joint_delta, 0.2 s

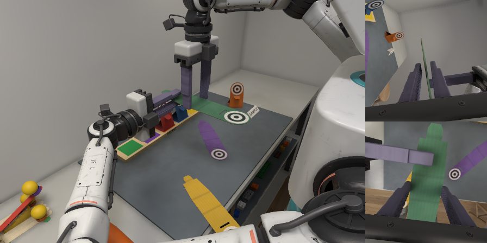R joints 125 15 -105 82 -56 90 63, 454 -39 1110, 0 0 -100, 0 -100 0, 69. L joints 65 38 -69 85 -23 47 4, 519 -31 1100, 0 -100 1, -1 1 100, 21. Torso joints 363. Base. Camera 102 443 1412, 54 -65 -53, -77 -64 -1

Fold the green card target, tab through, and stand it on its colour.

R500500500500500500500494 L500500500500500500500484 B500500500
